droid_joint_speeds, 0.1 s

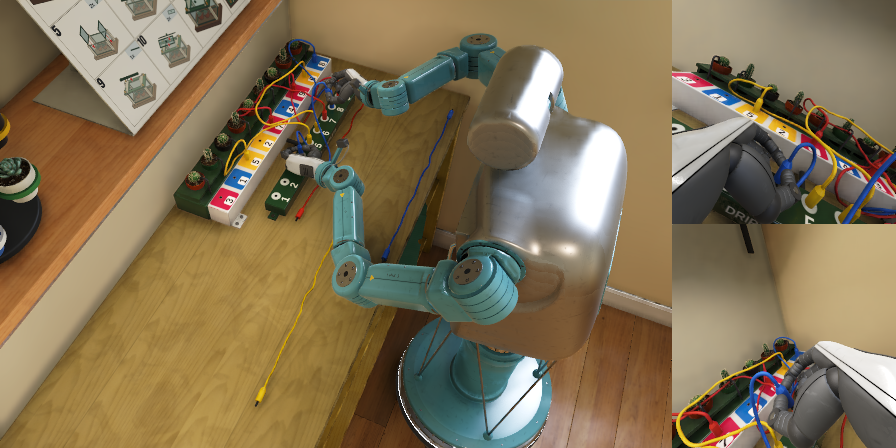R joints 74 53 -72 122 10 -91 152, 611 -268 951, 78 26 -57, 33 -94 2, 2, tips 18 35 106, 19 57 108, 7 45 63. L joints 61 -2 -74 70 -18 -47 150, 637 -156 850, 44 -82 -37, -87 -49 4, 1, tips 19 -35 106, 19 -57 107, 7 -45 63. Torso joints 224. Base. Camera 119 816 2035, 23 -54 -81, -92 -39 0

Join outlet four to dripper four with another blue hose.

[0.00, 0.00, 0.00, 0.00, 0.00, 0.00, 0.00, 1.00, 0.000, 0.000, 0.000, 0.000, 0.000, 0.000, 0.000, 0.000, 0.000, -0.03, 0.00, -0.01, -0.02, -0.05, 0.02, 0.03, 1.00, 0.000, 0.000, 0.000, 0.000, 0.000, 0.000, 0.000, 0.000, 0.000, 0.000, 0.000, 0.000, 0.00]
